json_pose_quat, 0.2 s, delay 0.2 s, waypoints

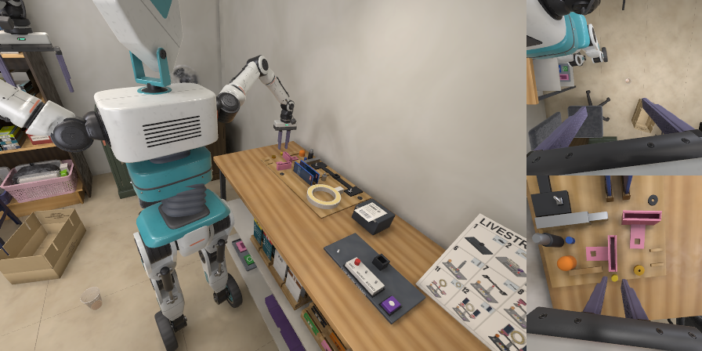R 197 -711 66, -1 0 -100, 39 92 0, 33. L 339 282 472, 0 0 -100, 0 100 0, 128. Base. Camera -742 197 720, 64 -53 -56, -60 -80 6
{"right": {"position": [0.197, -0.711, 0.066], "rotation": [0.005, -0.198, -0.980, -0.001], "gripper": 0.033}, "left": {"position": [0.339, 0.282, 0.472], "rotation": [0.000, 0.000, 1.000, 0.000], "gripper": 0.128}, "base": [0.000, 0.000, 0.000]}

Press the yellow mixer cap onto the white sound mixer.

{"right": {"position": [0.197, -0.711, 0.060], "rotation": [0.003, -0.199, -0.980, 0.000]}, "left": {"position": [0.338, 0.282, 0.472]}}
